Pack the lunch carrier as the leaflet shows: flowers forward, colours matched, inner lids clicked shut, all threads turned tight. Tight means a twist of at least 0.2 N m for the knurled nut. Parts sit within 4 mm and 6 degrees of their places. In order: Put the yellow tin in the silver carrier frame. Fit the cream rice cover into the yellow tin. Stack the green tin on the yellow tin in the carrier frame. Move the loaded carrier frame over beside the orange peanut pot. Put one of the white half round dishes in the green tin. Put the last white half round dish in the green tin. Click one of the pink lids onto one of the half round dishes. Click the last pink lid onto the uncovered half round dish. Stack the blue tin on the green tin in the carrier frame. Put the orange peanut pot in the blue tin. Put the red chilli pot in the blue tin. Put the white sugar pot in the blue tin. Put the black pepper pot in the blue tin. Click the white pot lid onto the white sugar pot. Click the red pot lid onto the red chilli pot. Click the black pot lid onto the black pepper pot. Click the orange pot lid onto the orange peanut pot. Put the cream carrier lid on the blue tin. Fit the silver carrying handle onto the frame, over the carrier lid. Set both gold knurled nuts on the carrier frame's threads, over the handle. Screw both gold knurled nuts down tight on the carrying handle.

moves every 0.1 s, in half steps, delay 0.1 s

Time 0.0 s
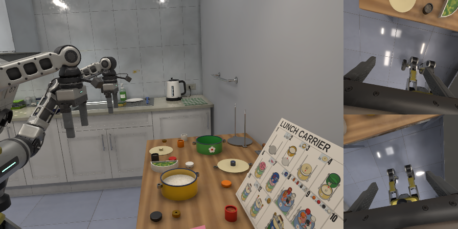C513 R421550431500600500501500400110e368516387 L423558538500600500502500400110e357530550

hold
R500498500 L500498500
R500490500e500490500 L500490500e500490500
R500478500e500478500 L500478500e500478500
R500468500e500466500 L500468500e499466502
R500460500e500460500 L500460500e500460500
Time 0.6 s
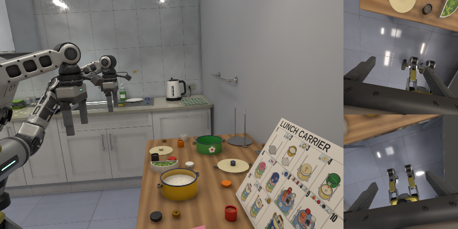C513 R421547431500600500501500400110e368514387 L423556539500600500502500400110e357527550

R500452500e501458503 L500454500e501456498
R500448500e502458504 L500448500e503456495
R500454500e501458503 L500452500e501456498
R500456500e500458500 L500456500e501458498
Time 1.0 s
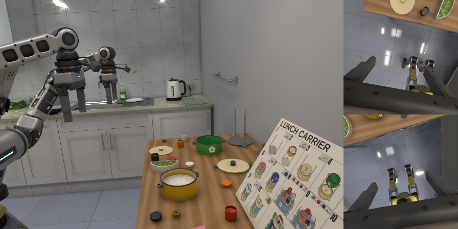C513 R421537431500600500501500400110e368505388 L423546539500600500502500400110e358518549

R500460500e500460500 L500462500e500460500
R500460500e500460500 L500460500e500460500
R500460500e500460500 L500458500e500458500
R500460500e500458500 L500460500e500458500
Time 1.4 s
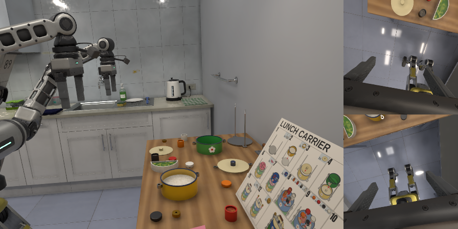C513 R421528431500600500501500400110e368496388 L423537539500600500502500400110e358509549

R500460500e500458500 L500460500e500458500
R500460500e501458498 L500462500e499460502
R500460500e500458500 L500460500e500460500
R500460500e500460500 L500458500e500460500
